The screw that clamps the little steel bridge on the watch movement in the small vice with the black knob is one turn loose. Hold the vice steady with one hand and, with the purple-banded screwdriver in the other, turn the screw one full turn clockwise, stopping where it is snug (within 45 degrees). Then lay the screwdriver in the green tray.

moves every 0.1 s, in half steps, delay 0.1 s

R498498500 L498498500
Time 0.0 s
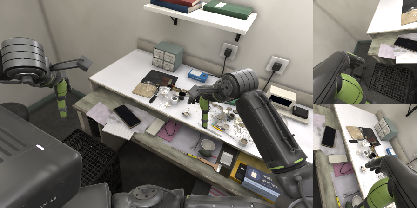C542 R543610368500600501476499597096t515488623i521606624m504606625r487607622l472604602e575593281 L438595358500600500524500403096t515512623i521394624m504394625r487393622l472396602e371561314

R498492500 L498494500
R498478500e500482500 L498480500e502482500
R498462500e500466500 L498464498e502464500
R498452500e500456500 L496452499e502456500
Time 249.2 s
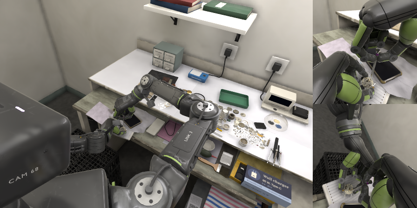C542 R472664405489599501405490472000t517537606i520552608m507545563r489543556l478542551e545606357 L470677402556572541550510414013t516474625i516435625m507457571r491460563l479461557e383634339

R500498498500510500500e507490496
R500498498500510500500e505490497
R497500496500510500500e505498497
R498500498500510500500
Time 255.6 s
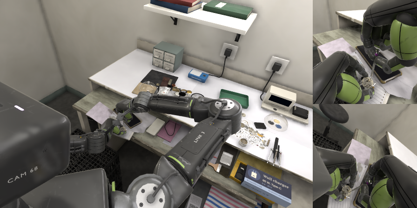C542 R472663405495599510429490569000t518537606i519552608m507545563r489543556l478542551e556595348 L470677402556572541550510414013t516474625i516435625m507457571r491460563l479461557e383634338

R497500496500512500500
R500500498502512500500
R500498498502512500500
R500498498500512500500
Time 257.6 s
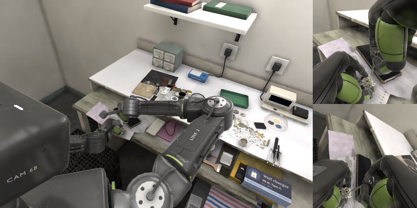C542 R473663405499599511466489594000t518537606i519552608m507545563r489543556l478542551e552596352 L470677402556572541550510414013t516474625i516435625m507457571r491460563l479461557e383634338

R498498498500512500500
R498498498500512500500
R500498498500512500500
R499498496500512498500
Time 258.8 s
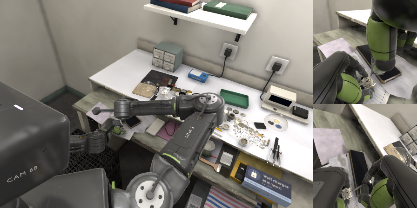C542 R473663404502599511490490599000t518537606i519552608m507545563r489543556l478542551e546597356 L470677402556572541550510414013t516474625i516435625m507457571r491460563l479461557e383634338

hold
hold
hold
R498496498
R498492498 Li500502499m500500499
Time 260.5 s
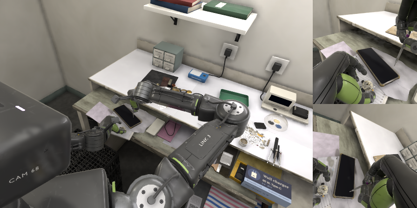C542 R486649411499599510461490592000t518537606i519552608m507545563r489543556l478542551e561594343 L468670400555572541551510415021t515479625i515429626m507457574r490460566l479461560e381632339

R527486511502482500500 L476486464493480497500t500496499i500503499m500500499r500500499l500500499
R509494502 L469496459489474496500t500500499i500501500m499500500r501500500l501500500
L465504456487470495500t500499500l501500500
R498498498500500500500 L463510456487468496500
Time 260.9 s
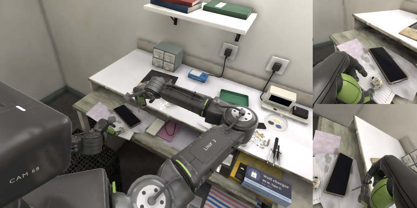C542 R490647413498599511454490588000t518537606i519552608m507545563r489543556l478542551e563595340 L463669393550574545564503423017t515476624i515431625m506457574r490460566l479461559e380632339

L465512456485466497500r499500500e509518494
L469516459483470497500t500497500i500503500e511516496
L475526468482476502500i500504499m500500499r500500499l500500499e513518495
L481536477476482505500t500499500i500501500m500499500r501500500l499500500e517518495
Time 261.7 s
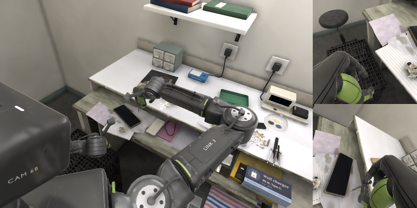C542 R490647413498599511454490588000t518537606i519552608m507545563r489543556l478542551e563595340 L453686382531590529585488448013t515473624i515433625m506457573r490460566l479461559e386640336

L498560502468500513500m500500498l500499498
L499558504474500511500t500501500i499500500m500500502r500500501l500500501
L501552506482500510500i500499500
L505544507491500508500
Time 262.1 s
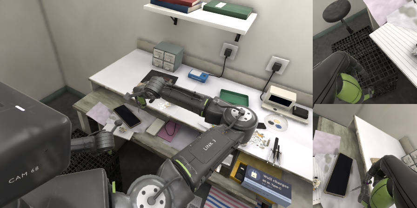C542 R490647413498599511454490588000t518537606i519552608m507545563r489543556l478542551e563595340 L453699383523597510586485451012t515472624i515434625m506457574r490460565l479461559e393642335

L508536511501500506500
L508526511509500504500
L505514505509500502500
hold
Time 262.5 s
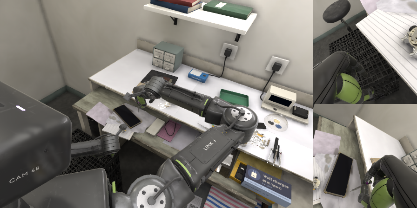C542 R490647413498599511454490588000t518537606i519552608m507545563r489543556l478542551e563595340 L454705385519597512586489451012t515473624i516433625m506457574r490460566l479461560e398644334

hold
hold
R497498496500484500500
R497498496500468500500
R497496496500462500500e503496495
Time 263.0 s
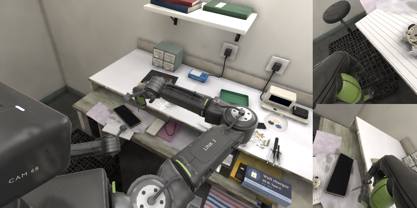C542 R490647413498599510450490586000t518537606i519552608m507545563r489543556l478542551e563595340 L454705385519597513586489451012t515473624i516433625m506457574r490460566l479461560e398644334

R497496496500462500500t500505498
R495498497500462502500
R495502497500462502500
R495502497500460500500
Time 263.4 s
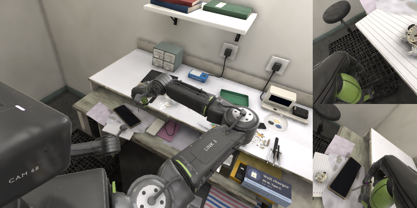C542 R489648413495599509426490566000t517538606i519552608m507545563r489543556l478542551e563596340 L454705385519597513586489451012t515473624i516433625m506457574r490460566l479461560e398644334

R493504495500460500500
R488506492500462500500
R484508489502462500500
R479510488502462502500
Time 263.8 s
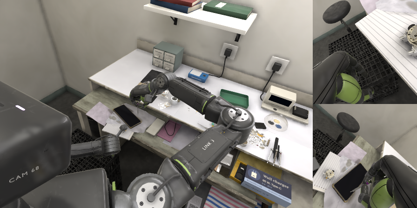C542 R488649412493599507410490543000t517538606i519552608m507545563r489543556l478542551e561598343 L454705385519597513586489451012t515473624i516433625m506457574r490460566l479461560e398644334

R477512488500462502500
R477512486500462500500
R475512485500462500500
R473512485500462500500e473506526
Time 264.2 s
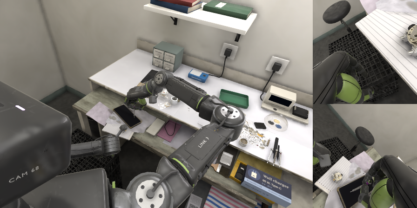C542 R483652410491599505402490516000t517538606i519552608m507545563r489543556l478542551e556601348 L454705385519597513586490451012t515473624i516433625m506457574r490460566l479461560e398644334

R473512485500462500500e467502529
R473512485500462500500 Le503496504
R475512485500462500500
R477508486502464500500
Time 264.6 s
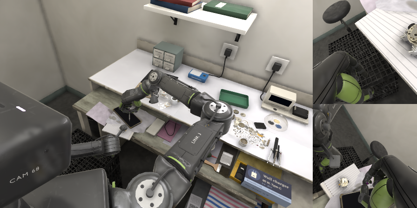C542 R478656408490599502401490491000t517538606i519552608m507545563r489543556l478542551e551601353 L454706385519597513586490451012t515473624i516433625m506457574r490460566l479461560e398644335

R479510488500464500500 L500500498
R482508489500462500500
R482506489500464500500
R486502493500480500500
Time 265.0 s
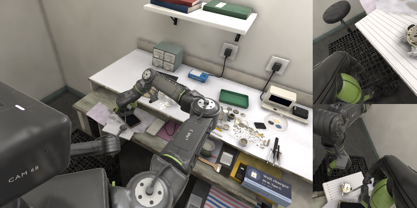C542 R474658405489599500407490464000t517538606i519552608m507545563r489543556l478542551e544604358 L454705385519597513586490451012t515473624i516433625m506457574r490460566l479461560e398644335

R493502493
R497506496
R499512496
R500512498
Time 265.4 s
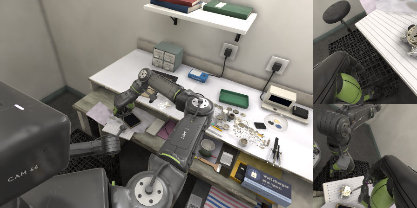C542 R472660404489599499411490456000t517538606i519552608m507545563r489543556l478542551e541605360 L454705385519597513586490451012t515473624i516433625m506457574r490460566l479461560e399644335

R498508498
R498504498
R500502498
R500500498
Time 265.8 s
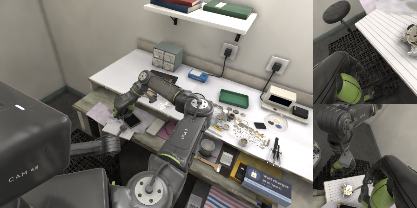C542 R472662405489599499411490456000t517538606i519552608m507545563r489543556l478542551e541606360 L454705385519597513586489451012t515473624i516433625m506457574r490460566l479461560e398644335

hold
hold
R499498496500496500500
hold
R499500496
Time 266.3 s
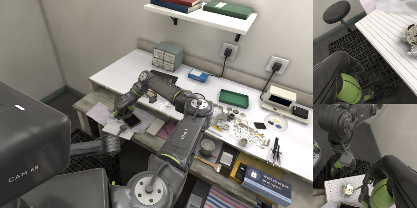C542 R472662404489599498412490454000t517538606i519552608m507545563r489543556l478542551e540606360 L454705385519597513586490451012t515473624i516433625m506457574r490460566l479461560e398644335

R499500496502498500500
hold
R500498498500500500500
hold
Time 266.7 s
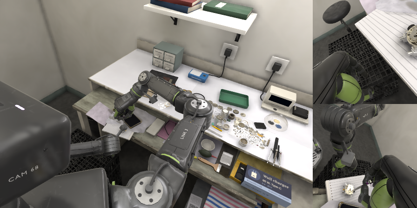C542 R472663404489599499412490453000t517538606i519552608m507545563r489543556l478542551e540606360 L454705385519597513586490451012t515473624i516433625m506457574r490460566l479461560e398644335

hold
R497498496500498500500
R499498496500496500500
R499498496
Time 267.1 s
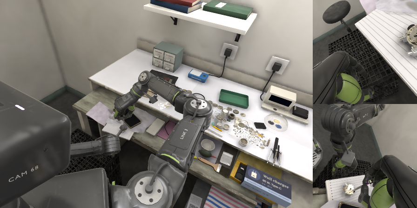C542 R472663404489599498413490452000t517538606i519552608m507545563r489543556l478542551e540607361 L454705385519597513586490451012t515473624i516433625m506457574r490460566l479461560e398644335

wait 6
R498498498
hold
hold
hold
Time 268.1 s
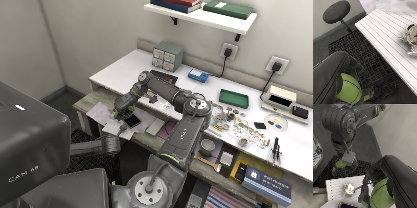C542 R472663404489599498413490452000t517538606i519552608m507545563r489543556l478542551e540607361 L454705385519597513586489451012t515473624i516433625m506457574r490460566l479461560e398644335

R499498496
hold
R500498498
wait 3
R500498498
hold
R499498496
hold
hold
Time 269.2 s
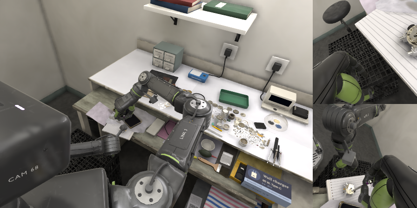C542 R472663404489599498413490452000t517538606i519552608m507545563r489543556l478542551e540607361 L454705385519597513586490451012t515473624i516433625m506457574r490460566l479461560e398644335

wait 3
R498498498500496500500
R498498498500494500500
R499500496500494500500
R499500496502494500500
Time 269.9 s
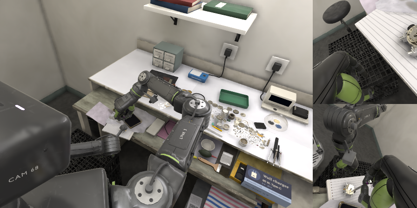C542 R472663404489599498414490450000t517538606i519552608m507545563r489543556l478542551e539607361 L454705385519597513586489451012t515473624i516433625m506457574r490460566l479461560e398644335

R500498498502492500500
R500498498500492500500
hold
hold
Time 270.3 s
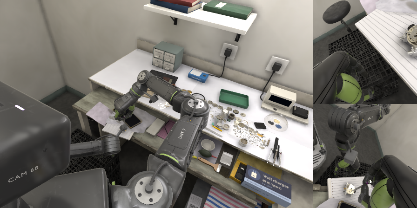C542 R472664404489599498417490446000t517538606i519552608m507545563r489543556l478542551e538607362 L454705385519597513586490451012t515473624i516433625m506457574r490460566l479461560e398644335

hold
R499498496500498500500
R498498498500494500500
R498498498500492500500
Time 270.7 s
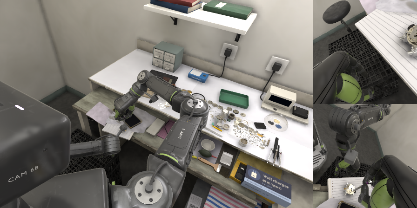C542 R472664404489599497418490444000t517538606i519552608m507545563r489543556l478542551e537607362 L454705385519597513586490451012t515473624i516433625m506457574r490460566l479461560e399644335

R497498496500492500500
R499498496502490500500
R500498498502490500500e487494507
R500498498500490500500
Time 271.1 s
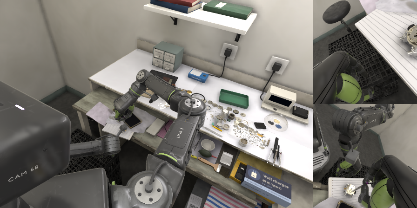C542 R472664404490599497422490439000t517538606i519552608m507545563r489543556l478542551e535607363 L454705385519597513586490451012t515473624i516433625m506457574r490460566l479461560e399644335

R499498496500492498500
R499498496500492498500
R500498498500490500500
R498498498500490500500
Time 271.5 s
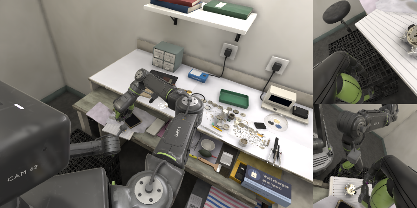C542 R472664404490599496425490434000t517538606i519552608m507545563r489543556l478542551e533607364 L454705385519597513586490451012t515473624i516433625m506457574r490460566l479461560e399644335

R497498496500492500500
R499498496500492500500
R500498498502490500500
R500498498502490500500
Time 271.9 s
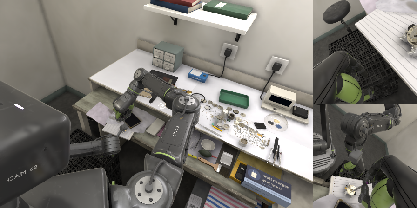C542 R473664404490599495431490429000t517538606i519552608m507545563r489543556l478542551e531607365 L454705385519597513586490451012t515473624i516433625m506457574r490460566l479461560e399644335

R497498496500492500500
hold
hold
R500498498
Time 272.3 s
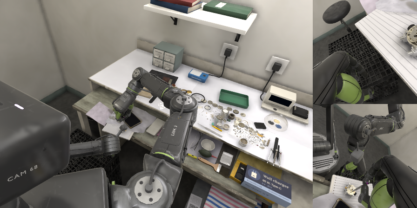C542 R472664404491599495434490426000t517538606i519552608m507545563r489543556l478542551e529607366 L454705385519597513586489451012t515473624i516433625m506457574r490460566l479461560e399644335

hold
hold
R498498498500504500500
R498498498500506500500
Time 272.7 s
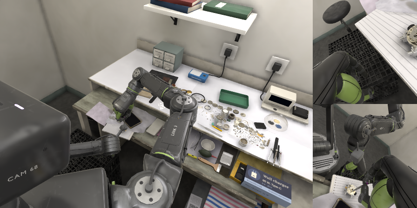C542 R472664404491599495434490426000t517538606i519552608m507545563r489543556l478542551e530607365 L454705385519597513586490451012t515473624i516433625m506457574r490460566l479461560e399644335

R499498496500508500500
R499498496500508500500
R500498498500510500500
R498498498500510500500
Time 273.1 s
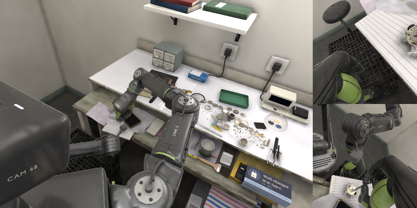C542 R472664404490599495429490430000t517538606i519552608m507545563r489543556l478542551e532607365 L454705385519597513586490451012t515473624i516433625m506457574r490460566l479461560e399644335

R500498498500508500500
R500498498500508500500
R499498496502510500500
R497498496502510500500
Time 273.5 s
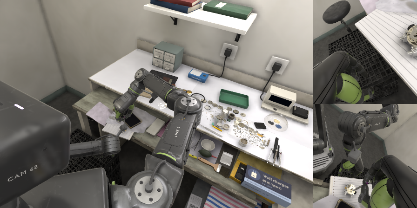C542 R472664404490599496425490435000t517538606i519552608m507545563r489543556l478542551e534608364 L454705385519597513586489451012t515473624i516433625m506457574r490460566l479461560e399644335

R498496498500510500500
R498498498500510500500
R500498498500508500500
R500498498500508500500
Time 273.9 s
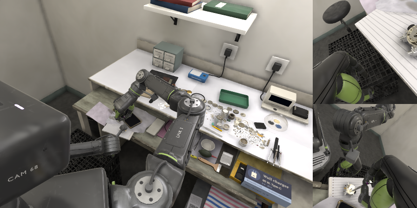C542 R472664404490599497421490440000t517538606i519552608m507545563r489543556l478542551e536608363 L454705385519597513586489451012t515473624i516433625m506457574r490460566l479461560e399644335

R498498498500510500500e507494496
R498498498500510500500
R500498498500510500500
R499498496500508500500
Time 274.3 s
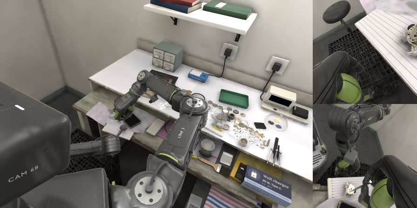C542 R472664404490599498416490446000t517538606i519552608m507545563r489543556l478542551e538607362 L454705385519597513586489451012t515473624i516433625m506457574r490460566l479461560e398644335

hold
hold
hold
R498498498500502500500
R500498498500504500500
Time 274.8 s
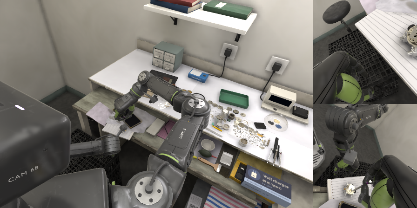C542 R472664404489599498415490449000t517538606i519552608m507545563r489543556l478542551e539607361 L454705385519597513586489451012t515473624i516433625m506457574r490460566l479461560e398644335

R500498498502508500500
R500498498502510500500
R498498498500508500500
R498498498500508500500
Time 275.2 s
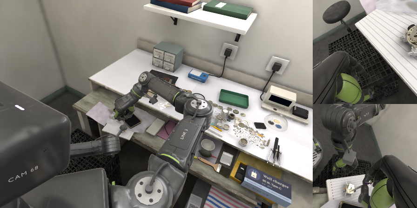C542 R472664404489599499412490454000t517538606i519552608m507545563r489543556l478542551e540607360 L454705385519597513586490451012t515473624i516433625m506457574r490460566l479461560e398644335

R498498498500510500500
R500496498500510500500
R499498496500510500500
R497498496500510500500
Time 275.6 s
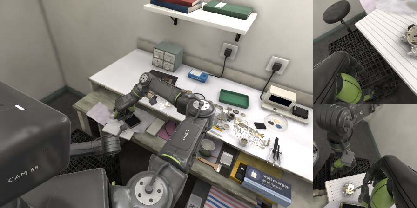C542 R472664404489599500408490461000t517538606i519552608m507545563r489543556l478542551e543606359 L454705385519597513586489451012t515473624i516433625m506457574r490460566l479461560e398644335

R498498498500508500500
R498498498500508500500
R500498498500510500500
R500498498500510500500
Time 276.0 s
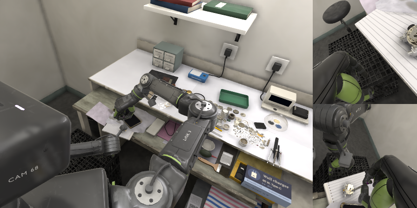C542 R472664404489599500406490466000t517538606i519552608m507545563r489543556l478542551e544606358 L454705385519597513586489451012t515473624i516433625m506457574r490460566l479461560e398644335

R500498498500508500500
R498498498500510500500
R498498498502510500500
R499498496500508500500
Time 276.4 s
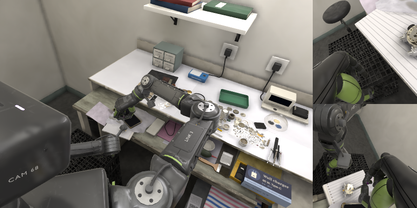C542 R472664405489599501404490473000t517538606i519552608m507545563r489543556l478542551e546606357 L454705385519597513586489451012t515473624i516433625m506457574r490460566l479461560e398644335

R499498496500508500500
R500498498500510500500t502505497i501497498
R498498498500510498500e505492497
R498498498500510498500
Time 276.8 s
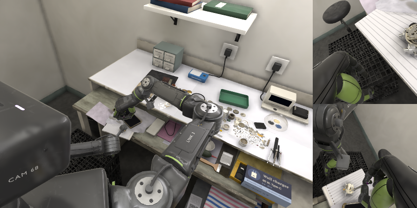C542 R472664405490599501402490481000t518538605i519553608m507545563r489543556l478542551e547605356 L454705385519597513586490451012t515473624i516433625m506457574r490460566l479461560e398644335

R498498498502508500500
hold
R499498496500502500500
hold
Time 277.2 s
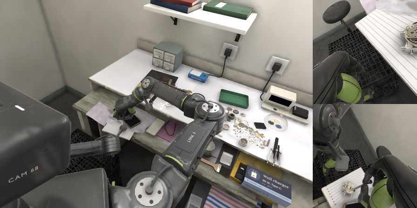C542 R472664405490599502402490484000t518538605i520553608m507545563r489543556l478542551e548605355 L454705385519597513586490451012t515473624i516433625m506457574r490460566l479461560e398644335

hold
R498498498500498500500
R498496498500494500500
R497496496500490500500
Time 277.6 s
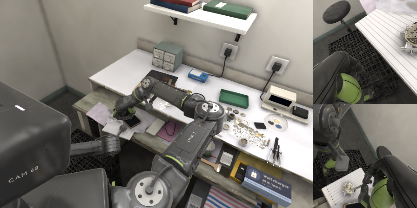C542 R472664405490599502402490483000t518538605i520553608m507545563r489543556l478542551e548605356 L454705385519597513586490451012t515473624i516433625m506457574r490460566l479461560e398644335

R499498496500488500500
R499498496500488500500
R497498496500488500500
R497498496500486500500
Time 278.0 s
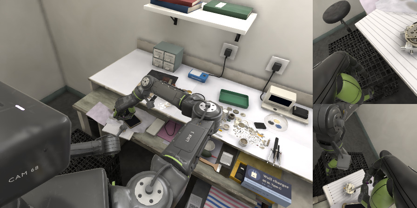C542 R472664404490599501404490474000t518538605i520553608m507545563r489543556l478542551e546606357 L454705385519597513586490451012t515473624i516433625m506457574r490460566l479461560e398644335

R499496496500486500500
R499496496502486500500
R498498498502486500500
R498498498500486500500
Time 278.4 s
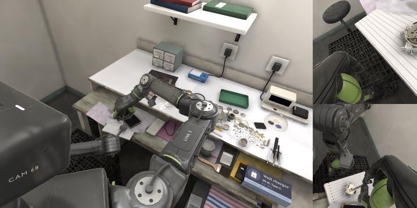C542 R472664404490599500407490465000t518538605i520553608m507545563r489543556l478542551e544606358 L454705385519597513586490451012t515473624i516433625m506457574r490460566l479461560e398644335

R499496496500486500500
R499496496500486500500
R500498498500486500500
R500498498500486500500e484496509
